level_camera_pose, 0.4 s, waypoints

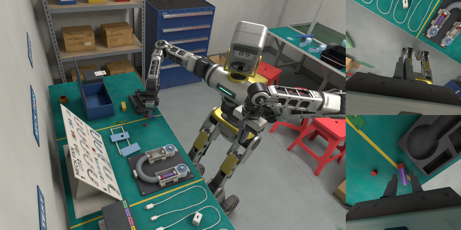R -58 954 1112, 0 100 0, 10 0 100, 32. L 311 651 645, 0 100 0, -64 0 77, 4. Base. Camera 983, 5 65 76, 100 -8 0
R486738528500600500510500600032 L578663411500600500436500577004 B500500500

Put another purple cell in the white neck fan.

R485741528499600500510500600032 L578663411500600500436500577007
